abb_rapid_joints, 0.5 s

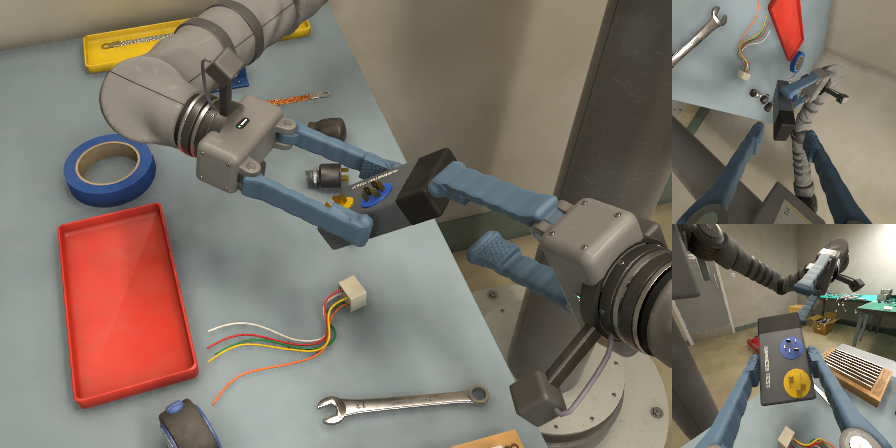R joints 51 5 -44 55 -105 119 -135, 482 105 176, -60 78 -17, 77 62 12, 69. L joints 19 60 -15 110 -82 84 -159, 451 213 239, 7 -91 -41, 32 -37 87, 62. Camera 731 523 685, -30 -60 -74, -88 47 -2
T_ROB_R: MoveAbsJ [50.7,4.5,-43.9,55.0,-104.7,119.4,-134.6], vmax, fine, tool0;
T_ROB_R: g_MoveTo 68.8;
T_ROB_L: MoveAbsJ [18.9,60.2,-14.6,110.5,-82.3,83.8,-159.3], vmax, fine, tool0;
T_ROB_L: g_MoveTo 62.0;

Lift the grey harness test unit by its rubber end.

T_ROB_R: MoveAbsJ [50.6,4.6,-43.9,55.1,-104.6,119.3,-134.5], vmax, fine, tool0;
T_ROB_R: g_MoveTo 50.5;
T_ROB_L: MoveAbsJ [20.5,56.4,-18.4,112.5,-86.1,80.2,-154.8], vmax, fine, tool0;
